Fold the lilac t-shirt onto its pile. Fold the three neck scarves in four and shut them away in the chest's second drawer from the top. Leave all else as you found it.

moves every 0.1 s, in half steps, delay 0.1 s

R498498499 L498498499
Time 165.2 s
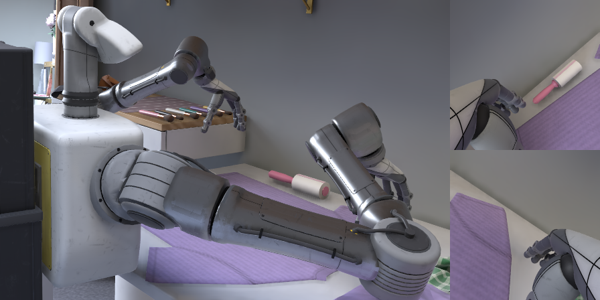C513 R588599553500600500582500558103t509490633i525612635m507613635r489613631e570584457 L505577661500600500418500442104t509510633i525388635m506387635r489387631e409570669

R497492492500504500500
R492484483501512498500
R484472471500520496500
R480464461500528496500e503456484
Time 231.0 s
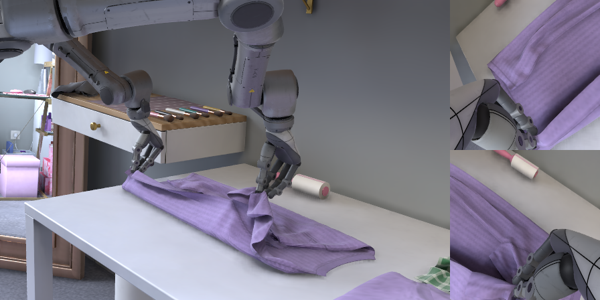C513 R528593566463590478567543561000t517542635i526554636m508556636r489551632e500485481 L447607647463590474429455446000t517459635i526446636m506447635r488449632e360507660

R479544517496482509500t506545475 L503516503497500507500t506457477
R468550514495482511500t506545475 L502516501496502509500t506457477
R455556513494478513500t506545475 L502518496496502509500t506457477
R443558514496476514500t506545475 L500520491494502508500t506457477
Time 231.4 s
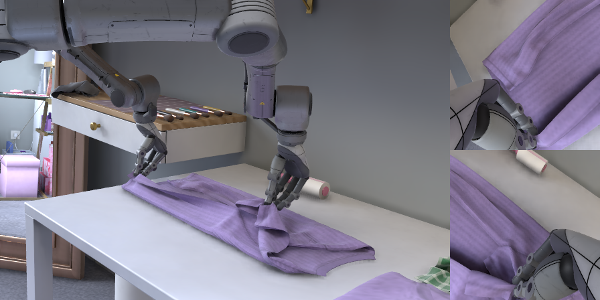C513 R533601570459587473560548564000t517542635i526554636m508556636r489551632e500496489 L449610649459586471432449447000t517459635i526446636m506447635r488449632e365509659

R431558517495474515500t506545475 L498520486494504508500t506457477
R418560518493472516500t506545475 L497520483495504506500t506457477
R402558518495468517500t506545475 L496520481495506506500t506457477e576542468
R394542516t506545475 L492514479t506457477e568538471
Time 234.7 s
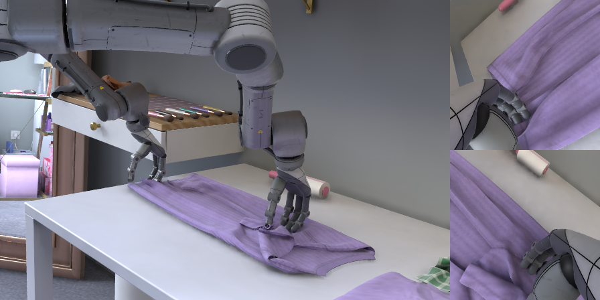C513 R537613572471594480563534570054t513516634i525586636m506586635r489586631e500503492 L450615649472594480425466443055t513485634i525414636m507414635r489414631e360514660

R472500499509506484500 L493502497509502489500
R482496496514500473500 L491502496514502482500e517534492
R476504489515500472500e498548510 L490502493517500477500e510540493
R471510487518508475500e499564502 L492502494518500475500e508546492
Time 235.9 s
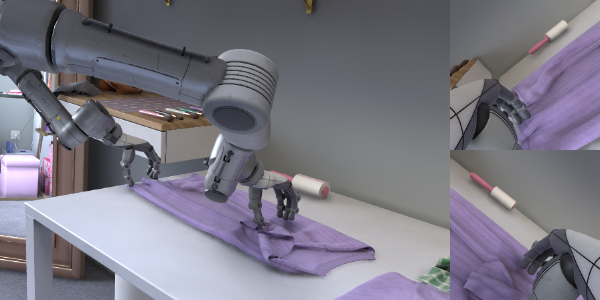C513 R534612573519597513574477564054t513516634i525586636m506586635r489586631e500524467 L450614649517598512422521441054t513485634i525414636m507414635r489414631e342532659

R528504515e494522563 L521506518503502497500
R527504514 L524504519
R522504514 L523504517500500500500e561508492
R519504515 L523502517t500499500
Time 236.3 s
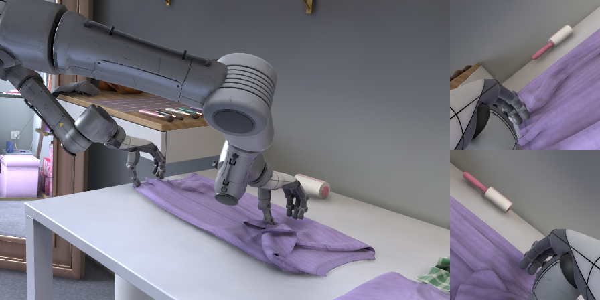C513 R541612577521597515573475563054t513516634i525586636m506586635r489586631e500525471 L455614653521596516423526442054t513485634i525414636m507414635r489414631e343534658

R519504517499498502500 L522502519
R513506519 L521504518
R508508521 L523502517
R504510521499496502500 L523502517
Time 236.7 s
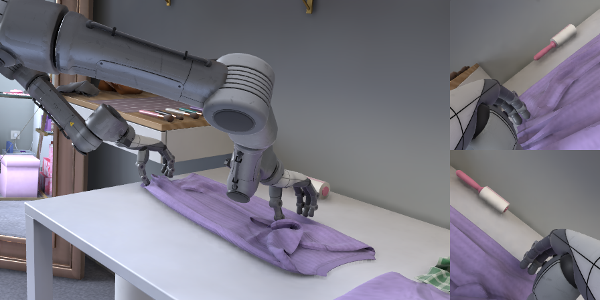C513 R547612581520597514573475563054t513516634i525586636m506586635r489586631e500526475 L460615658521597515423526442054t513484634i525414636m507414635r489414631e347533658

R498510523500496504500 L523502517
R496512524500496504500 L523502517
R489514526499494506500 L521502516e566514484
R482516527 L518500513e566512484
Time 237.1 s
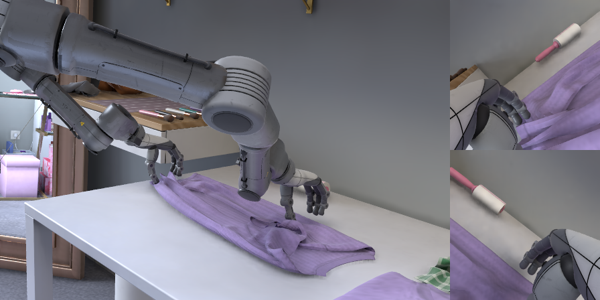C513 R554613586521597514574475563054t513516634i525586636m506586635r489586631e499527481 L466614662521597515423526442054t513484634i525414636m507414635r489414631e351534658

R475512522499492506500 L513492506
R466498507e485510574 L502484495
R460486497499494508500e488496561 L497474488
R455484493497494507500 L494472484
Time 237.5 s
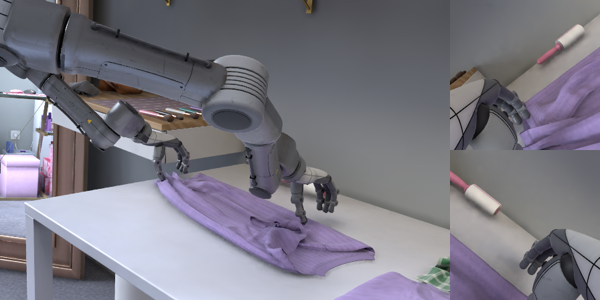C513 R560611589521597515573474563054t513516634i525586636m506586635r489586631e499525485 L470612664521597515423526442054t513484634i525414636m507414635r489414631e354531658

R454490490 L495474482
R458488492 L494474484
R458490492 L496476485
R459496493 L495482487
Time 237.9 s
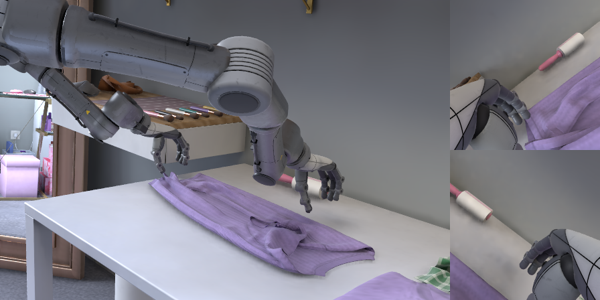C513 R562602586521597515573474563054t513516634i525586636m506586635r489586631e501518481 L470605661522596515423526442054t513484634i525414636m507414635r489414631e353528659

R460504497 L496490489
hold
hold
R460520502498496505500 L496504498
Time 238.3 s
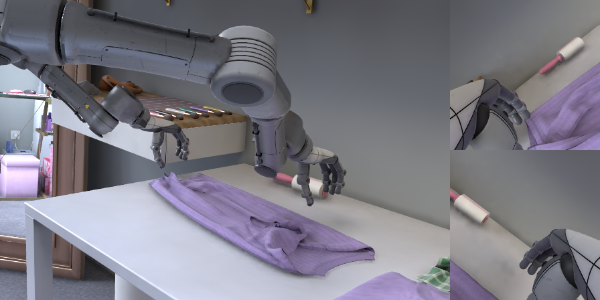C513 R562599585521597515573475563054t513516634i525586636m506586635r489586631e501515480 L469602659521596515423526442054t513484634i525414636m507414635r489414631e353526659

hold
hold
L496502498
R457520503 L496502498
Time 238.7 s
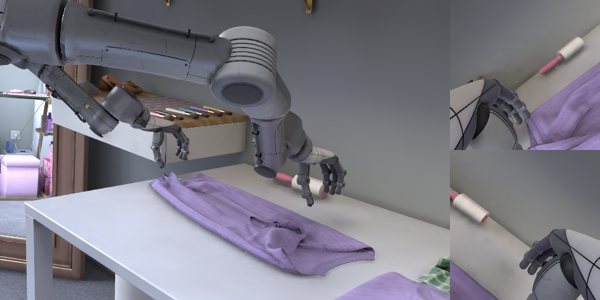C513 R562599585522597514574474563054t513516634i525586636m506586635r489586631e501515480 L469601659521596515423526442054t513484634i525414636m507414635r489414631e353526659

hold
hold
R463518495497490507500 L492502492498500505500
R466516483496488509500 L488502488493500510500
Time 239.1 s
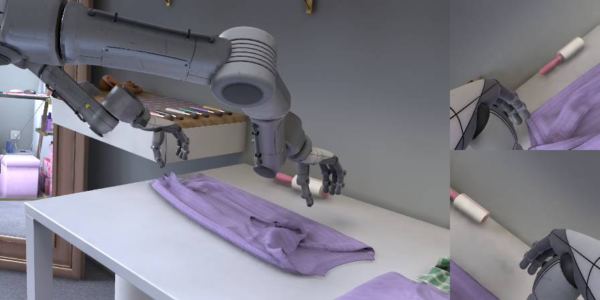C513 R562599585521597514573474563054t513516634i525586636m506586635r489586631e501515479 L469601659521597515423526442054t513484634i525414636m507414635r489414631e353526659

R473514468496484509500 L483502484491500516500e556482492
R474516460494482508500 L480502480487500520500
R476518456493480510500 L478502479486500522500
R475518458492480512500 L477504479485500524500
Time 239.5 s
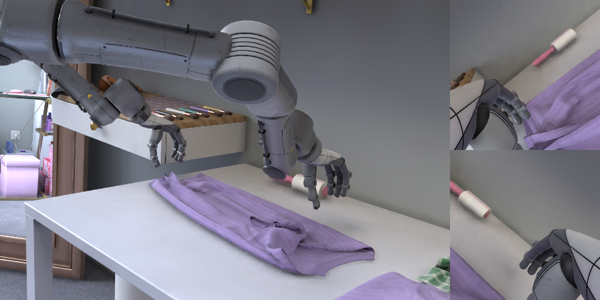C513 R564598577519597513568477570054t513516634i525586636m506586635r489586631e502513474 L466601656509599506421511440054t513484634i525414636m507414635r489414631e355519660

R475518458492480512500 L478502479485500524500
R475518458493482510500 L478502479486500522500
R472522455493482510500 L478504481486500522500
R468526455494480513500 L476504481485500524500
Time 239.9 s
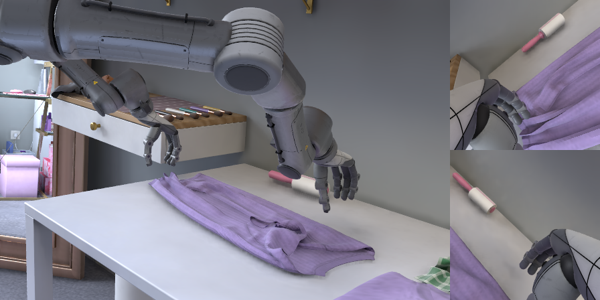C513 R567597568515598512560481578054t513516634i525586636m506586635r489586631e502508468 L461601651493600495421492440054t513484634i525414636m507414635r489414631e358512660

R468526455493482515500 L478506479486500522500
R466526459493482515500 L479512482490500517500
R463528460493480515500 L482524487495500511500
R457528459493480515500e504516580 L484534491e556532483
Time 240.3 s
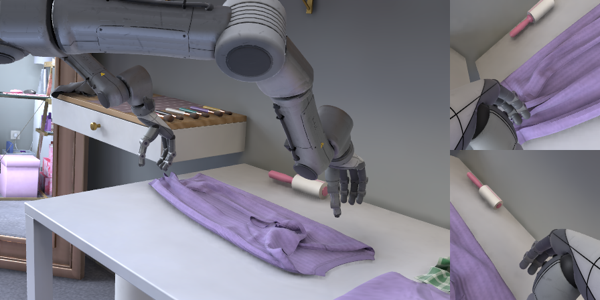C513 R571596558512599510550486585054t513516634i525586636m506586635r489586631e502503464 L457603647480597486423475441054t513484634i525414636m507414635r489414631e361507660

R455530458493482515500 L485540493
R448536459493480516500 L485540493
R446534463495478517500 L487540494
R443534466495480517500 L493540497
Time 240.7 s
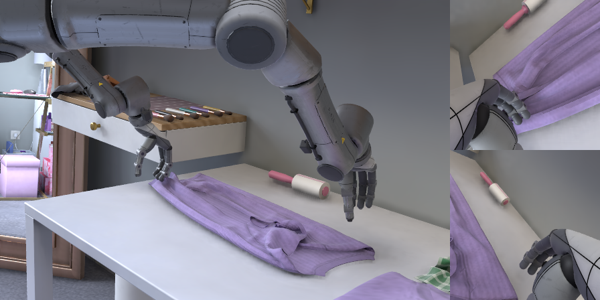C513 R574595548510599507541490591054t513516634i525586636m506586635r489586631e502498463 L455610646479597486423475441054t513484634i525414636m507414635r489414631e362511659

R437536474496482518500 L494534499499500502500
R433536483496486518500e506564575 L494524499
R429540492496490518500 L493516497
hold
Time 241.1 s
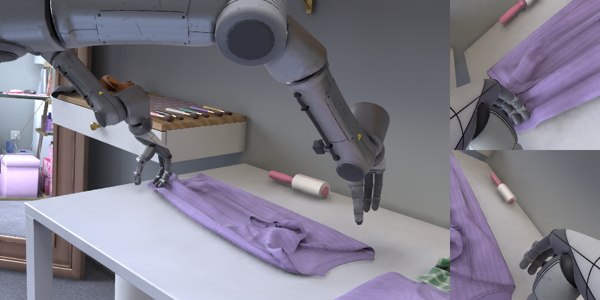C513 R576594542508600505534493594054t513516634i525586636m506586635r489586631e501497462 L455615646479597485423474441053t513484634i525415635m506414635r489414631e363515659

R426540509
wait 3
Li501498500
R431538509 Lm500500501
hold
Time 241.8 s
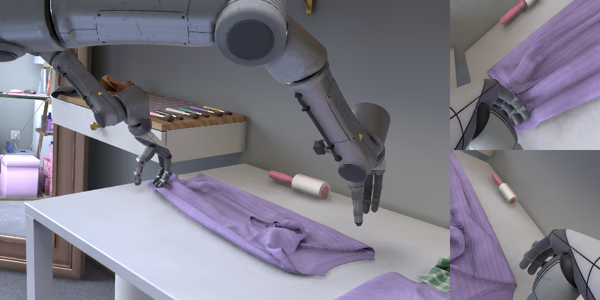C513 R576594542507600504533494594054t513516634i525586636m506586635r489586631e501497463 L455615646480597485423475441053t513484634i525415635m506414635r489414631e363516659

hold
hold
L487510494m500499500
L483510490i500497500
L477510488
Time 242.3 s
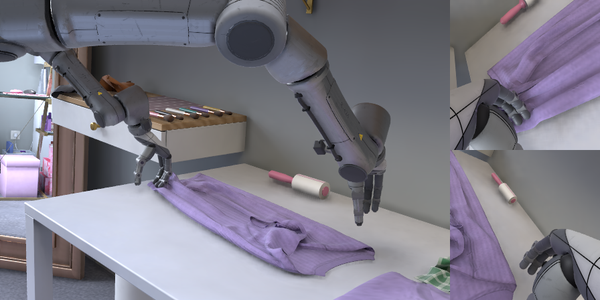C513 R576594542507600504533494594054t513516634i525586636m506586635r489586631e501497463 L455615646480597486423475441053t513484634i525415635m506415636r489414631e363516659

L474510484
L472510483i500500501
L470510484i500501501
L470510484
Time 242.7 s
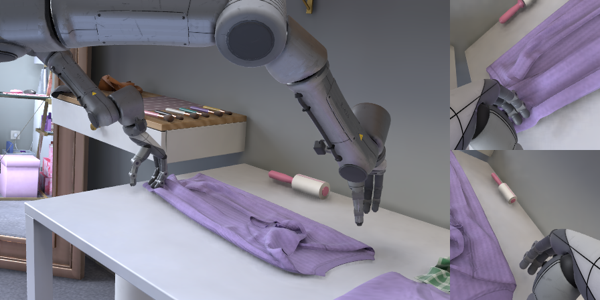C513 R576594542507600504533494594054t513516634i525586636m506586635r489586631e501497463 L452615643480597486423475441055t513484634i525412635m507414636r489414631e360516659

L471510483i500502500e535514489
L471510483e533512490
L470510484i500502500e533516490
L472510485e530516491
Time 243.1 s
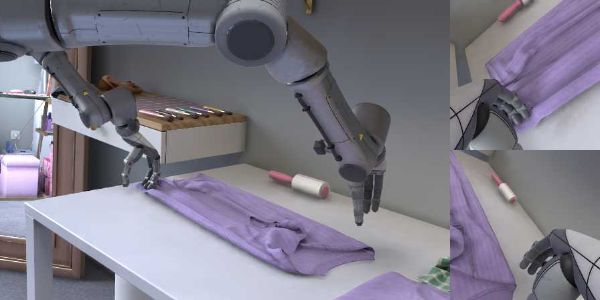C513 R576594542507600504533494594054t513516634i525586636m506586635r489586631e501497463 L447615640480597486423475441054t513484634i525413636m507414636r489414631e357516660

L470510484i500502500e530518491
L470510484e527516492
L471510483e535514491
L472510483
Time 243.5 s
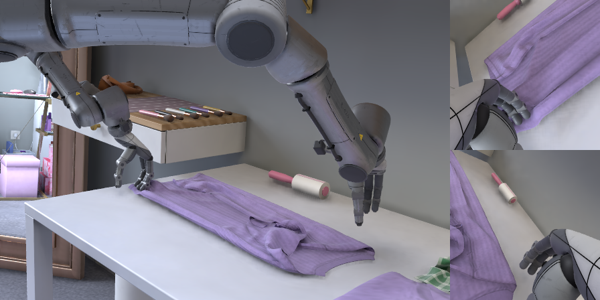C513 R576594542507600504533494594054t513516634i525586636m506586635r489586631e501497463 L443615637480597485423475441054t513484634i525414636m507414636r489414631e354517661

L472510485
L474510489m500500499
L478510490
L484510493i500502500
